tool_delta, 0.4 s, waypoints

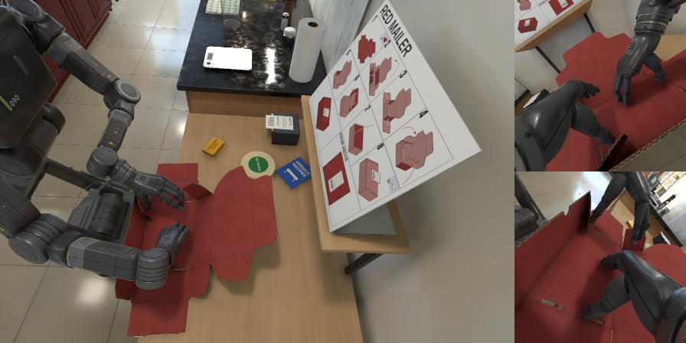R -206 832 265, 3 100 3, -1 -3 100, 96, tips 15 -10 123, 21 106 124, 4 107 126, -12 107 122, -28 104 102. L -245 780 381, 32 92 -21, -94 34 9, 96, tips 15 11 123, 21 -106 124, 4 -106 125, -13 -107 122, -28 -104 102. Base. Camera 1647, 6 82 56, 100 -7 0

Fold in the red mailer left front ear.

R504499516505503499491t498504500i500501501m500490502r500500500l500500500 L480485482514494511500t502502499i500500500m500500500r500500500l500500500 B500500500
